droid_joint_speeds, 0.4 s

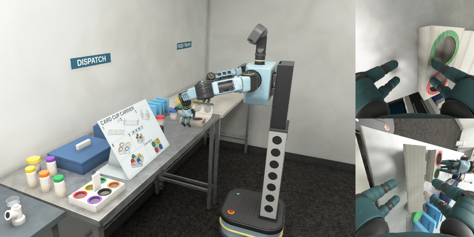R joints 69 66 -81 102 -59 58 111, 460 -166 954, 0 71 -71, 0 71 71, 60, tips 19 -38 120, 19 38 120, -19 38 120, -19 -38 120. L joints 85 49 -106 101 -80 53 -46, 463 127 880, 0 -40 -92, -1 -92 40, 60, tips 19 38 120, 19 -38 120, -19 -38 120, -19 38 120. Torso joints 721. Base. Camera -180 1818 1530, 37 -87 -32, -92 -40 0

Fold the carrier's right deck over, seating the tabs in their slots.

[0.00, -0.01, 0.00, -0.02, 0.00, 0.00, -0.01, 0.46, 0.000, 0.000, 0.000, 0.000, 0.000, 0.000, 0.000, 0.000, 0.000, 0.000, 0.000, 0.000, 0.00, 0.00, 0.00, 0.00, 0.00, 0.00, 0.00, 0.47, 0.000, 0.000, 0.000, 0.000, 0.000, 0.000, 0.000, 0.000, 0.000, 0.000, 0.000, 0.000, 0.000, 0.000, 0.000, 0.000]
